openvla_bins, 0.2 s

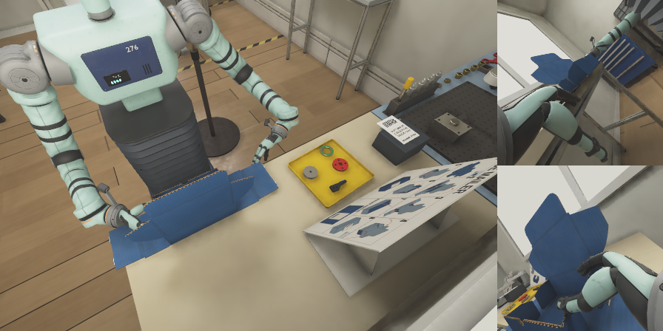R -239 128 669, 89 -30 35, 46 61 -64, 56, tips 19 5 104, 18 73 105, 6 74 105. L 44 -15 901, -29 87 40, 47 -23 85, 81, tips 13 11 103, 18 -88 105, 4 -90 105. Base. Camera 1463, -4 -58 -81

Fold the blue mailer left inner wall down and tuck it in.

128 128 128 128 128 128 176 128 128 128 128 128 128 128 128 128 129 117 107 128 136 131 255 128 128 128 128 128 128 128 128 128 128 128 128
